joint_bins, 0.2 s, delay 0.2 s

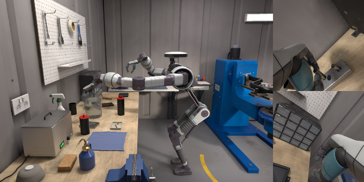R joints 108 60 -42 133 55 -105 63, 642 -273 1172, 26 -6 -96, 95 -17 27, 26, tips 22 35 154, 30 81 155, 6 81 154. L joints 121 33 -86 64 53 -67 33, 1031 286 965, 4 28 -96, -100 -2 -5, 2, tips 24 -41 132, 27 -71 135, 9 -55 79. Torso joints 359. Base. Camera 452 2060 1472, 5 -97 -23, -100 -4 -1

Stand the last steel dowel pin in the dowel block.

128 128 128 128 128 128 128 55 128 128 128 128 128 128 128 128 128 127 128 127 130 124 129 133 0 128 128 128 128 128 128 128 128 128 128 128 128 128
